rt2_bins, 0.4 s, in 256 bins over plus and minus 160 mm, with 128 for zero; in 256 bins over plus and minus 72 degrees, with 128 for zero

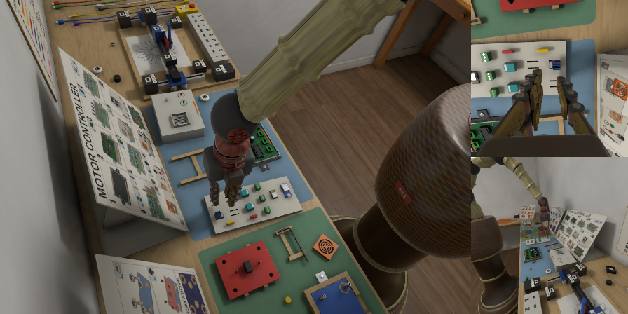R 649 -91 76, 0 0 -100, 100 5 0, 22. Base. Camera 788 252 755, -24 -54 -81, -96 27 10

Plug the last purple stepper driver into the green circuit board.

0 135 140 115 128 128 127 213 128 128 128
